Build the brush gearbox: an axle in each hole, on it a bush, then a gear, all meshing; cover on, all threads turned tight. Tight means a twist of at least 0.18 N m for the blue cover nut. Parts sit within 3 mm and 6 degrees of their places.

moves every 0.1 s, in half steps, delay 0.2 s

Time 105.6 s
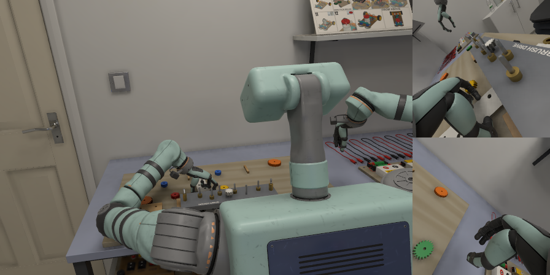C520 R607593467500600500513500599024t513521604i520558605m506558605e663557397 L489631464506600494402505481023t514485591i514438592m505462553e429609403

R489512496t499495500i500506500m500506500 L498496508
R477532495t499489500i500511500m500511500 L498496518
R464558496t500486500i500513500m500514500 L497496534
R452578496 L494494548502498500500
R448586495500498500500i500505500 L497496554
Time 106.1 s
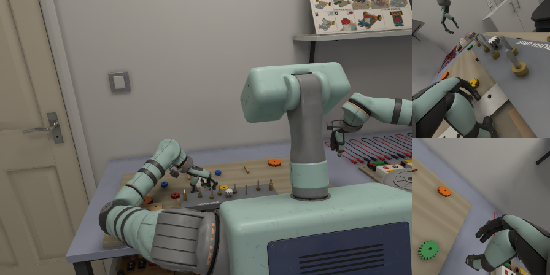C520 R604599467500600500514500599038t512514605i520565606m506565605e662557399 L489631467506600493402505481023t514485591i514438592m505462553e431609405

R452584494t500498500e474520554 L498496557502500500500
R464568495 L498496557
R480544496 L497496553
R493522496 L498498536
L499498522t501492498i500509497
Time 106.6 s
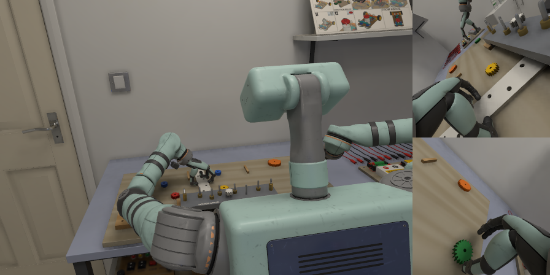C520 R592620466500600500513500599053t513506605i520572606m506573605e657562411 L488631483507600493402505481023t514485591i514438592m505462553e441605414

L500498510t500497499i500503499
Lt500501500i500499500
Lt500502500
Lt499503500i500498500
Lt499503500i500497500
Lt498505501i499493500m500500501
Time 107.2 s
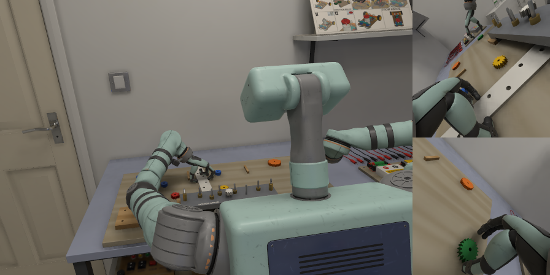C520 R591622466500600500513500599053t513506605i520572606m506573605e656564412 L487632488506600494402505480025t514487591i514437592m505462553e446602418

Lt498506501m500501505
Lt499506501i499497500m500502506
Lm500501506
Lm500500505
Lt501503500
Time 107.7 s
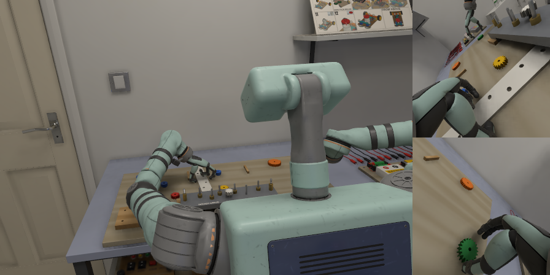C520 R592622466500600500513500599053t513506605i520572606m506573605e656564412 L488631488506600494402505480032t512491592i513430592m505464558e446602418

hold
Lm500500501
L497496495
L497478493
L501456488500502500500
L504438460502506500500t500498499
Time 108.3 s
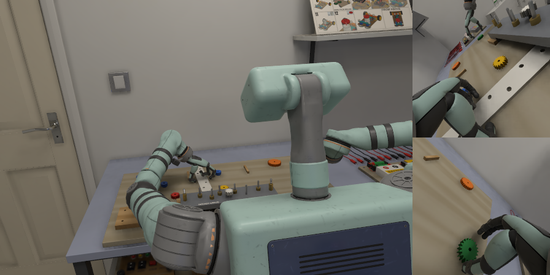C520 R592622466500600500513500599053t513506605i520572606m506573605e656564412 L488631487506600494402505480034t513494592i513431592m505464562e446602418

L509432428502512500500t500497499
L512442406502514500500
L514456397502514500500
L515466391502514502500
L515470389500514502500
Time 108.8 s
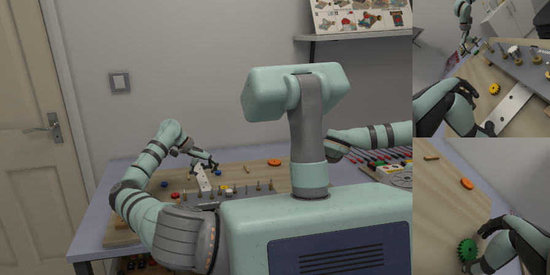C520 R592622466500600500513500599053t513506605i520572606m506573605e656563412 L490616471504600496401504489032t513491591i513431592m505464562e436599413

L515470391500514500500
L515470391500514500500
L515480389500514502500
L514496393500516502500
L513534411500516500500
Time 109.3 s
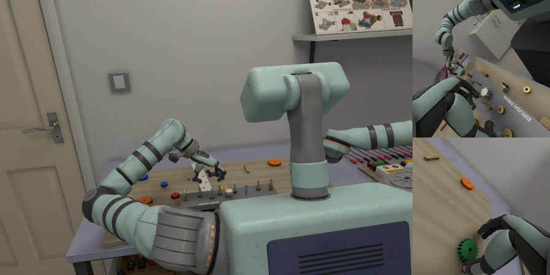C520 R591622466500600500513500599053t513506605i520572606m506573605e656564412 L495608442502600499400502501032t513491591i513431592m505464562e423596402

L510566435502514500500
L506568462500510500500
L501552484
L501528494500502500500
hold
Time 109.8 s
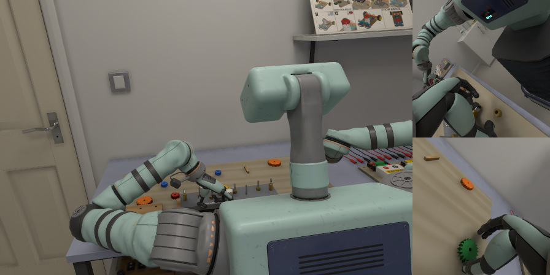C520 R591622466500600500513500599053t513506605i520572606m506573605e656564412 L497621425501600500401500512032t513491591i513431592m505464562e418602393

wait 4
R500498498
hold
hold
hold
Lt500501503i500497504m500500504
Lt503506509i502491510m499496519
Lt500512512i504485512m499477536
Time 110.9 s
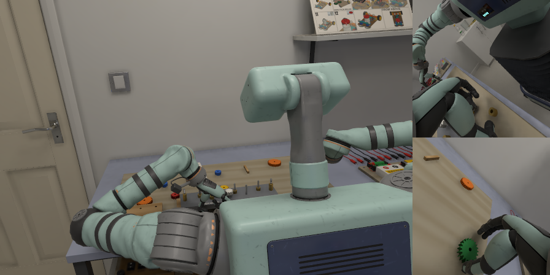C520 R591622466500600500513500599053t513506605i520572606m506573605e656564412 L498623424500600500401500513032t513491591i513430592m505464562e418604392

Lt499516509i505485508m499456538
Lt500512504i505494503m500455523
Lt500508500i504498500m502467507
Lt500503500i503498500m501484500
hold
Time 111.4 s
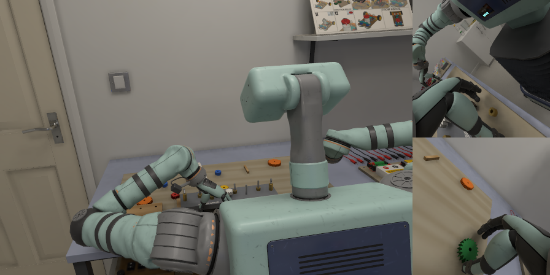C520 R591622466500600500513500599053t513506605i520572606m506573605e656564412 L498623424500600500401500513079t514508604i518413605m504421606e418604392

hold
Lm500499500
Lt500495501i500509501m500505500
L498498498500502500500t500490501i500514501m500511500
Lt499485501i500514501m500511500
Lt499488500i500512500m500511500
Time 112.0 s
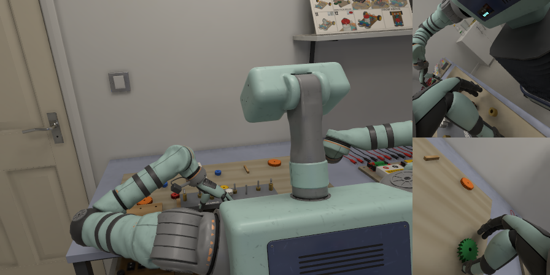C520 R591622466500600500513500599053t513506605i520572606m506573605e656564412 L498623424500600500401500513080t513507604i520416605m505414605e418604392

Lt500489500i500512500m500512500
Lt500489500i500511500m500512500
Lt500488500i500512500m500512500
Lt500489500i500506500m500512500
L500496498t500492500i500505500m500506500
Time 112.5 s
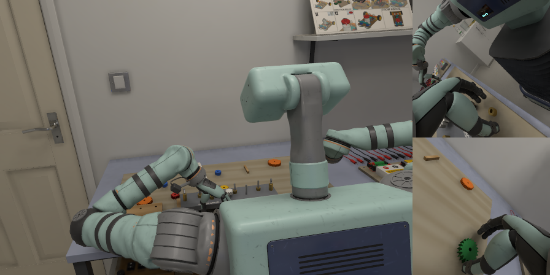C520 R591622466500600500513500599053t513506605i520572606m506573605e656564412 L497623424500600500401500514043t513489605i520436606m505432606e418604392

Lt500497500m500505500
Lt500499499i500503499m500502499
Lt501494499i499504499m500505499
Lt500499500i499500500m501500500
Li500499500m500499500
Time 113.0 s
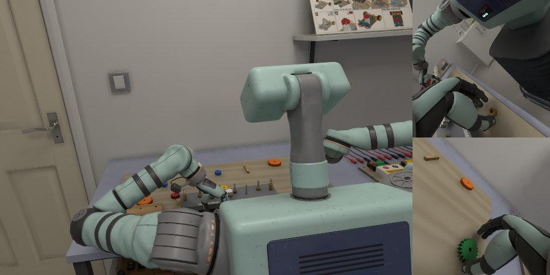C520 R591622466500600500513500599053t513506605i520572606m506573605e656564412 L497623424500600500401500514025t513480604i520443605m505442605e418604392

hold
hold
L500504500
L500512500
L500518498500498500500t500495500i500503500m500504500
L500520498e507524495
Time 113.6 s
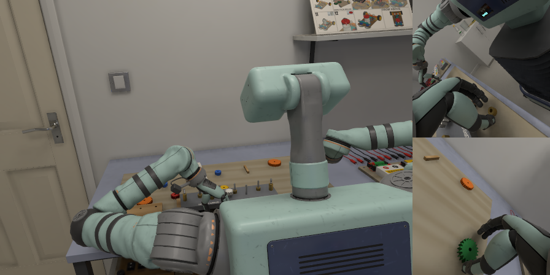C520 R592622466500600500513500599053t513506605i520572606m506573605e656564412 L497624425500600500401500514024t513479605i520443605m505442605e419605392

L500516498t500495500i500504500m500504500
Lt500495500i500504500m500504500
Lt500495500i500504500m500504500
Lt500495500i500504500m500504500
Lt500494499i500504500m500505500
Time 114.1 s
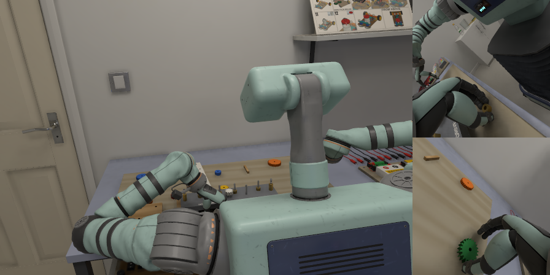C520 R591622466500600500513500599053t513506605i520572606m506573605e656564412 L497628425500600500401500513014t513473605i520448605m505447605e419609390

Lt500498499i500504500m500505500
Lt500495499i499500500m500501500
Lt501490497i499501499m500501498
L500490498t501486496i499503499m500502498
L502472498500498500500i499505498m500504498
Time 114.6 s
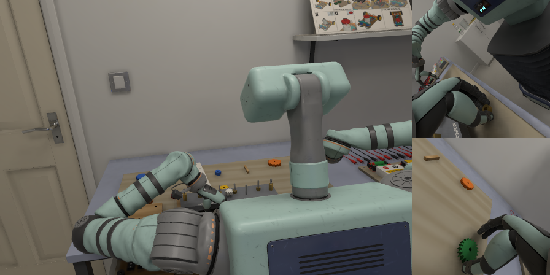C520 R591622466500600500513500599053t513506605i520572606m506573605e656564412 L497628425500600500401500513009t513472605i520450605m505451606e419609391

L509454506500490500500t501490497i499506498m500505498
L519446514500476500500i499507498
L528446522500466500500
L535450530500464500500
L540458533500464500500
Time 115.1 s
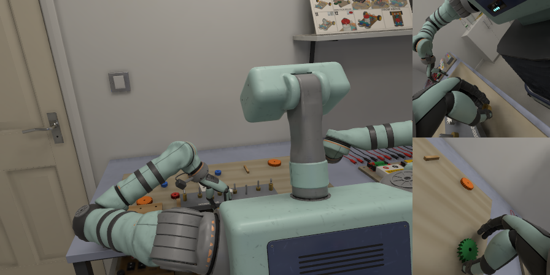C520 R591622466500600500513500599053t513506605i520572606m506573605e656564412 L500619427500600500400500501007t513469604i520450605m505450605e419603394

L544464536500464498500
L543466538502464498500
L545468538502464500500e538480543
R500496498 L547472539500464500500
L547476539500464498500
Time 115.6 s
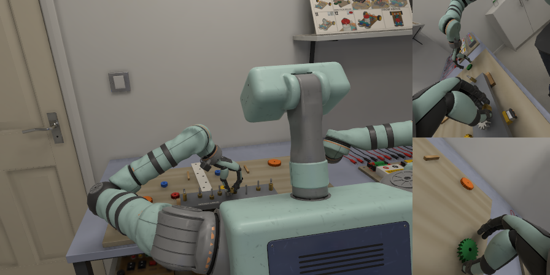C520 R592622466500600500513500599053t513506605i520572606m506573605e656564412 L512609438500600500406500467007t513469604i520450605m505450605e426593405

L540490533502470498500
L526508522502484500500
L512514511502494500500
L504508503
hold
